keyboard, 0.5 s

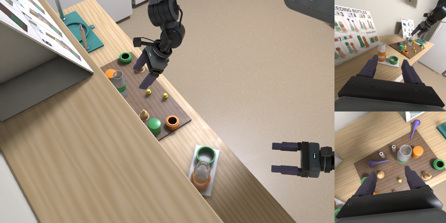R -82 1028 813, -52 84 -15, -28 0 96, 78. L 340 1016 494, -96 21 18, 18 0 98, 66. Base. Camera 1197, 1 84 54, 100 -1 0

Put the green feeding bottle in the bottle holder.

R> a42 f13 w40 e4 j1
